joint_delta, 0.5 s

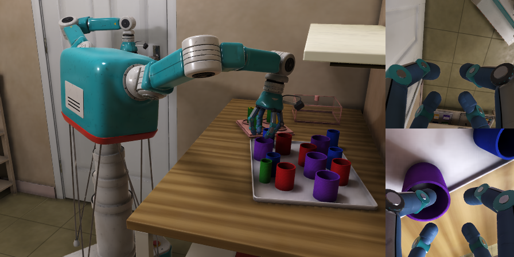R joints 70 120 -73 108 -69 93 28, 266 -573 98, -22 0 -98, -89 40 20, 41, tips 0 -27 123, 28 0 123, 0 28 123, -27 0 123. L joints 142 108 -118 131 -65 93 -45, 302 385 161, -1 0 -100, 0 -100 0, 31, tips 0 23 123, 22 0 123, 0 -22 123, -22 0 123. Torso joints 331. Base. Camera -526 -1283 474, 56 76 -33, 81 -59 1

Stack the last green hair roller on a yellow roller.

R474555411384494531323501t500500500i500500500m500500500r500500500 L501500501499501502500501t500500500i501500500m500499500r499500500 T499
